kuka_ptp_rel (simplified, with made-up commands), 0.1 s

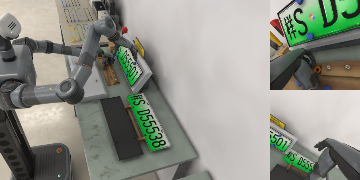R joints 99 49 -57 91 74 -95 61, 630 -53 488, 0 0 -100, 100 0 0, 96, tips 17 -13 122, 29 106 123, 6 107 125, -18 107 121. L joints 18 56 -26 81 33 -50 62, 637 477 17, 10 -15 -98, -82 -57 0, 15, tips 17 -25 108, 26 -68 109, 6 -44 75, -13 -40 66. Torso joints 720. Base. Camera 388 -1045 1209, 23 69 -69, 97 -23 9

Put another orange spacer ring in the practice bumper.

R: PTP_REL {A1 0.00, A2 -0.05, A3 -0.03, A4 -0.08, A5 -0.02, A6 0.03, A7 -0.03}
L: PTP_REL {A1 0.20, A2 -0.17, A3 -0.32, A4 -0.47, A5 -0.06, A6 0.31, A7 0.04}
L: GRIP(14.7)
